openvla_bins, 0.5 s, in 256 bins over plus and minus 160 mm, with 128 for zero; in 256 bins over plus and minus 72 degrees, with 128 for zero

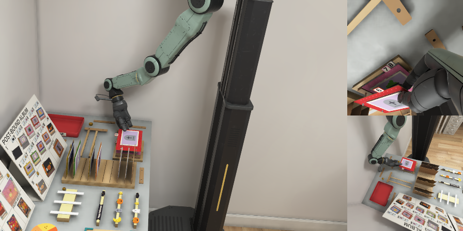R -249 73 1972, 34 62 -71, 13 72 69, 0, tips 18 49 148, 22 65 149, 8 54 76, -13 51 67. Base. Camera 1071, 12 -88 -46

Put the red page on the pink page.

128 134 130 128 128 128 0 129 128 127 128 128 128 128 128 128 128 128 128 128 128 128
